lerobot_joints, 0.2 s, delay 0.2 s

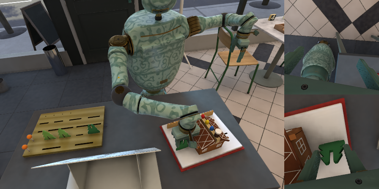R joints 84 25 -81 73 111 -107 90, 577 -158 59, -1 0 -100, -16 -99 0, 49. L joints 137 103 -112 132 147 -137 145, 298 433 200, 0 0 -100, 88 -48 0, 110. Torso joints 296. Base. Camera 869 -467 763, -67 28 -69, 45 89 -7
{"right_j1.pos": 84.0, "right_j2.pos": 25.3, "right_j3.pos": -81.4, "right_j4.pos": 73.0, "right_j5.pos": 110.8, "right_j6.pos": -106.9, "right_j7.pos": 90.0, "right_grip.pos": 44, "left_j1.pos": 137.2, "left_j2.pos": 102.7, "left_j3.pos": -111.6, "left_j4.pos": 132.0, "left_j5.pos": 146.7, "left_j6.pos": -136.9, "left_j7.pos": 144.5, "left_grip.pos": 100, "t1.pos": 296.2, "forward.pos": 0.0, "left.pos": 0.0, "turn_left.pos": 0.0}

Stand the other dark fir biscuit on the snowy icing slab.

{"right_j1.pos": 87.0, "right_j2.pos": 26.0, "right_j3.pos": -81.5, "right_j4.pos": 74.4, "right_j5.pos": 114.7, "right_j6.pos": -110.0, "right_j7.pos": 92.2, "right_grip.pos": 44, "left_j1.pos": 137.2, "left_j2.pos": 102.7, "left_j3.pos": -111.7, "left_j4.pos": 132.0, "left_j5.pos": 146.6, "left_j6.pos": -136.8, "left_j7.pos": 144.5, "left_grip.pos": 100, "t1.pos": 296.3, "forward.pos": -0.1, "left.pos": 0.0, "turn_left.pos": 0.0}
